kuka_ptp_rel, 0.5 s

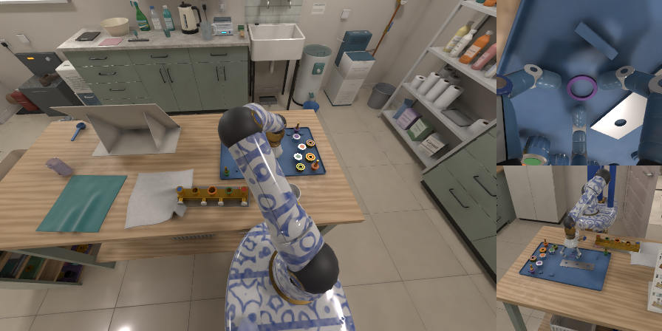R joints -36 52 -50 103 51 51 -44, 527 3 883, 0 0 -100, 99 10 0, 44, tips 0 -31 132, 26 15 132, -26 15 132. Torso joints 574. Base. Head -4 54. Camera 12 146 1588, 59 -4 -81, -7 -100 0

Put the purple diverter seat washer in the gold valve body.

GRIP(32.6)
SET_thumb({thumb_x 0.0, thumb_y 7.4, thumb_z -0.3})
SET_index({index_x -6.5, index_y -3.3, index_z 0.2})
SET_middle({middle_x 5.6, middle_y -3.4, middle_z 0.3})
